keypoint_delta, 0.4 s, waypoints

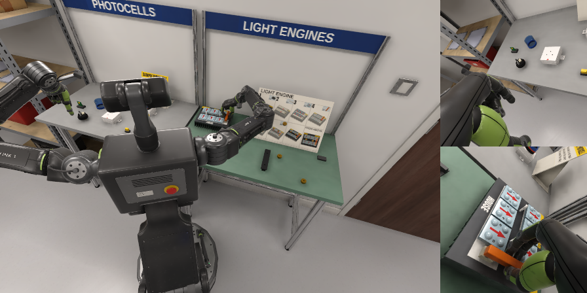R 88 801 1093, 2 100 8, -95 -1 33, 8, tips 13 37 124, 24 58 124, 6 60 123, -10 43 56, -22 42 51. L -606 536 742, 0 100 0, 53 0 -85, 36, tips 15 -12 124, 15 -82 125, 6 -43 74, -10 -40 66, -22 -39 59. Base. Camera 870, 4 70 71, 100 -5 0

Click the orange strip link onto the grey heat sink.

R500510500493501500508501494t506532484i497486494m500487494r500499499l501500500 L500500501503500495498500503i500500500m500500500r500500500l500500500 B500500500
